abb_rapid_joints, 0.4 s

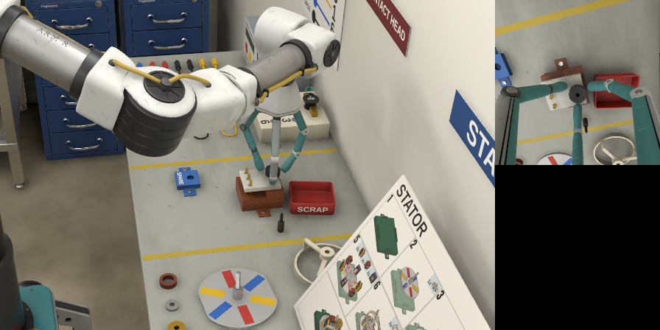R joints 63 36 -72 76 -112 86 -96, 585 -170 66, 0 0 -100, 67 -74 0, 38, tips 0 -25 199, 22 13 199, -22 13 199. Torso joints 448. Base. Camera 165 -1340 1018, 24 76 -60, 96 -27 4
MoveAbsJ [63.0,36.4,-71.6,75.7,-111.7,85.9,-95.8], vmax, fine, tool0;
g_MoveTo 37.9;
Set_thumb [0.0,-25.5,199.3];
Set_index [21.5,12.6,199.3];
Set_middle [-22.0,13.1,199.2];
Set_torso [448.1];
Set_base [0.0,0.0,0.0];

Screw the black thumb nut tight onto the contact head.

MoveAbsJ [66.1,36.9,-76.8,75.2,-108.2,83.4,-152.9], vmax, fine, tool0;
g_MoveTo 28.2;
Set_thumb [0.0,-20.5,199.3];
Set_index [17.5,10.6,199.3];
Set_middle [-18.0,11.1,199.2];
